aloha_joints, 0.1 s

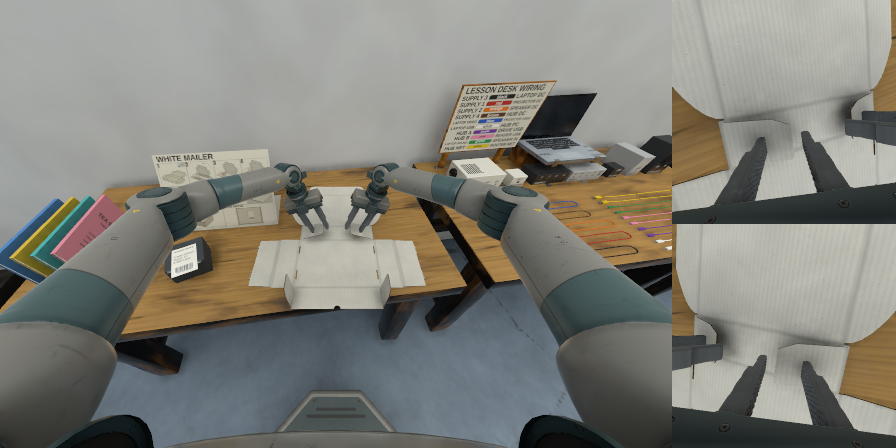R joints 74 21 -91 64 -85 64 -141, 727 -72 44, 0 34 -94, 0 -94 -34, 50. L joints 73 21 -90 64 -86 64 -141, 726 66 44, 0 -34 -94, 0 -94 34, 50. Torso joints 773. Base. Head 0 47. Camera 138 0 698, 68 0 -73, 0 -100 0
[1.278, 0.362, -1.575, 1.115, -1.502, 1.120, -2.455, 0.39, 1.286, 0.367, -1.590, 1.112, -1.487, 1.116, -2.470, 0.39, 0.773, 0.000, 0.000, 0.000, 0.000, 0.819]

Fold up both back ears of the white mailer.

[1.262, 0.346, -1.578, 1.094, -1.509, 1.102, -2.461, 0.39, 1.269, 0.352, -1.592, 1.090, -1.494, 1.099, -2.479, 0.39, 0.773, 0.000, 0.000, 0.000, 0.000, 0.819]
